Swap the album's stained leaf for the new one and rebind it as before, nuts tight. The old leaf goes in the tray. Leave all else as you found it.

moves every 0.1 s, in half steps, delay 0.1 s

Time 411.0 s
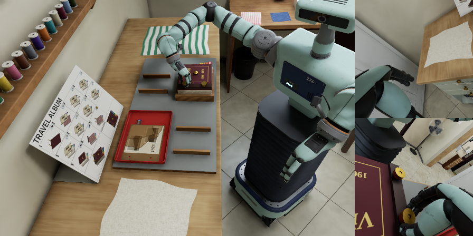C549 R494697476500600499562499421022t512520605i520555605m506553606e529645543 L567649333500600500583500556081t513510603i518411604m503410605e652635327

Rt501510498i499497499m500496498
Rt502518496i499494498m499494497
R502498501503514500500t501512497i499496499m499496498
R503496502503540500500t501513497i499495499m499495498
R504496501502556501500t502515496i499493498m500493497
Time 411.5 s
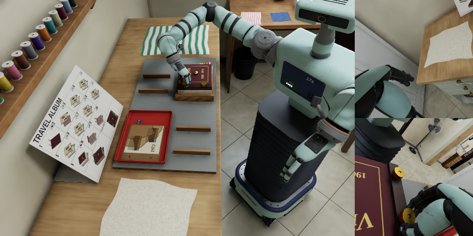C549 R494697476500600501555500416018t511523604i520555605m505552605e531644545 L567649333500600500583500556081t513510603i518411604m503410605e652635327

R504496501500560500500t504517495i499492498m500491496
R503496500498548499500t507519494i499492497m500490495
R503496500499524502500t509521493i498491497m499489495
Rt510522492m499489495
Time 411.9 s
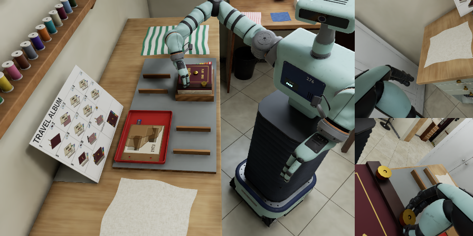C549 R494697476501600501522501402017t507523604i521553605m505553605e536642549 L567649333500600500583500556081t513510603i518411604m503410605e652635327

Rt511522492
Ri497490497m500491496
Rt506511497i499495498m500495498
Rt500499500i500499500m501500500
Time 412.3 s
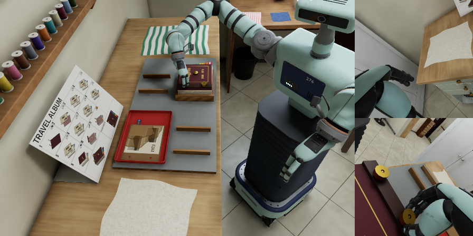C549 R494697476500600501519501402015t507524603i521554605m504551604e537641549 L567649333500600500583500556081t513510603i518411604m503410605e652635327

R503496500500502500500t500499500i500501500m500501500
Rt500499500i500502500m500502500
R504496501500502500500t500499500i500502500m500502500
Rt500498500i500502500m500503500
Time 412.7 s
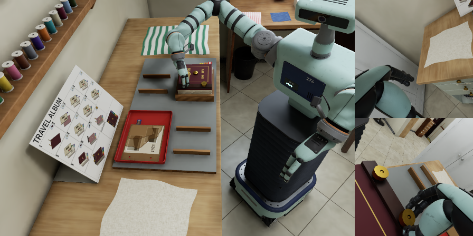C549 R494697476500600500518500402020t506521604i521556605m504553605e537641550 L567649333500600500583500556081t513510603i518411604m503410605e652635327

R503486500t503491500i500508500m500511500
R503468500t506484500i499514500m500517500
R508444496t506487500m501514500
R518424488500498500500t503494500
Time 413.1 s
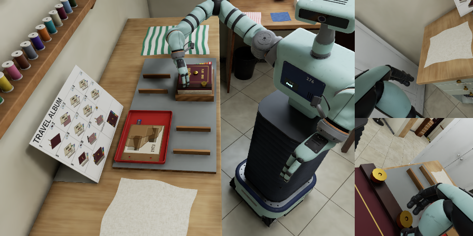C549 R494692476500600500518500402043t510511604i521566605m504566605e538640550 L567649333500600500583500556081t513510603i518411604m503410605e652635327

R529414476m501502500
R540412467t501501501
R544414462
R544418462
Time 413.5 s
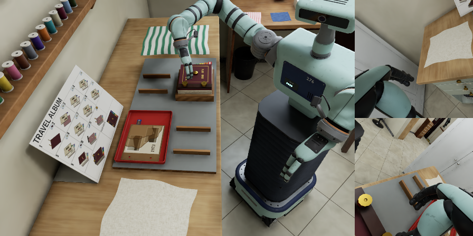C549 R500676471500600501519501402050t512507604i520570605m506571605e538639549 L567649333500600500583500556081t513510603i518411604m503410605e652635327

R538432471
R527450480
R515470489
R508486496
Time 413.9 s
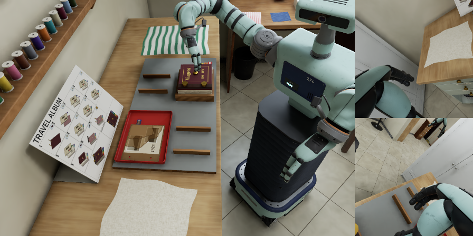C549 R508661464500600501519501402050t513508605i520570605m506571605e535638546 L567649333500600500583500556081t513510603i518411604m503410605e652635327

hold
hold
hold
hold
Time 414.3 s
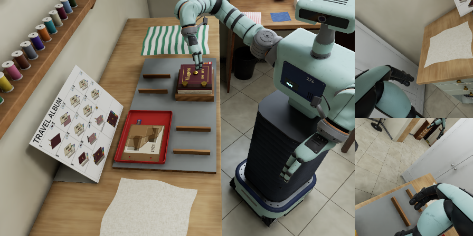C549 R508660463500600501519500402050t513508605i520570605m506571605e535638546 L567649333500600500583500556081t513510603i518411604m503410605e652635327

hold
hold
hold
hold
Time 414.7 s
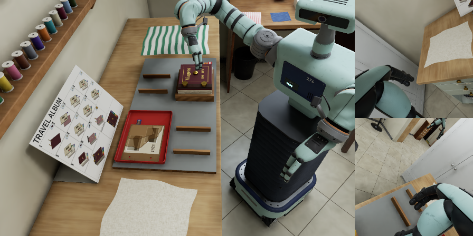C549 R508660463500600500519500402050t513508605i520570605m506571605e535638546 L567649333500600500583500556081t513510603i518411604m503410605e652635327

hold
hold
hold
hold
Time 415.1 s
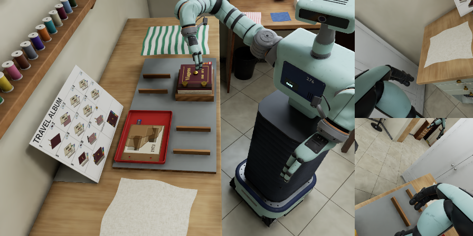C549 R508660463500600500519500402050t513508605i520570605m506571605e535638546 L567649333500600500583500556081t513510603i518411604m503410605e652635327

done
